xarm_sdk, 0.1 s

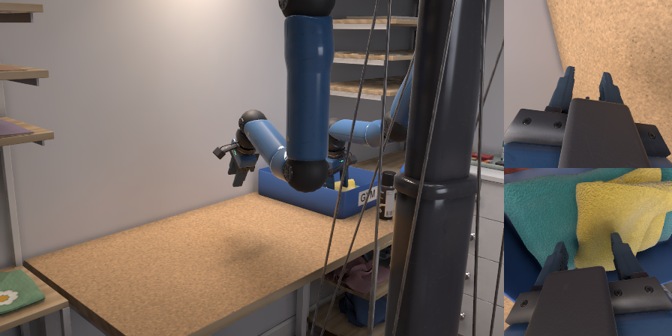R 576 -249 73, 7 -19 -98, 26 -94 20, 64. L 490 193 184, 56 -2 -83, -83 4 -56, 39. Base. Camera -892 813 615, 87 -42 -26, -44 -90 1
right.set_servo_cartesian([575.9, -249.0, 73.5, 168.5, -0.7, 15.7])
right.set_gripper_position(579)
left.set_servo_cartesian([490.0, 192.6, 184.3, -146.1, 0.4, -92.2])
left.set_gripper_position(348)
base.move(0.0, 0.0, 0.0)

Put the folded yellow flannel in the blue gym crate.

right.set_servo_cartesian([574.5, -251.3, 98.2, 169.8, -2.8, 16.2])
base.move(0.0, 0.1, 0.0)
